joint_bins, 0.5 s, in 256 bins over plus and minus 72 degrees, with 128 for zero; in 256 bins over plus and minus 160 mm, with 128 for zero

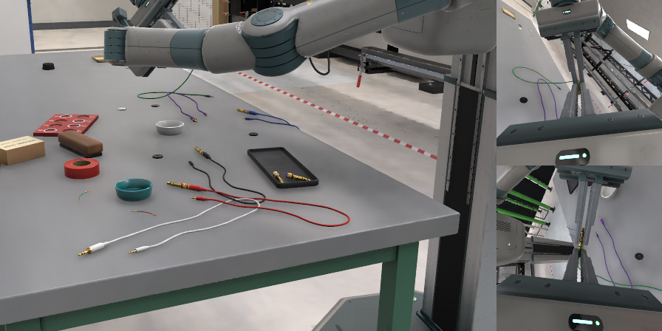R joints 83 50 -88 80 -44 96 -23, 548 -257 143, -51 58 -63, 58 -31 -75, 7. L joints 69 -1 -75 49 -35 81 -43, 567 -223 144, -62 -77 -17, -59 31 75, 8. Torso joints 705. Base. Camera 822 1342 387, -24 -92 -32, -97 25 1

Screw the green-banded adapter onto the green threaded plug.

128 128 128 128 128 128 128 1 122 126 143 129 113 132 28 10 128 128 128 128
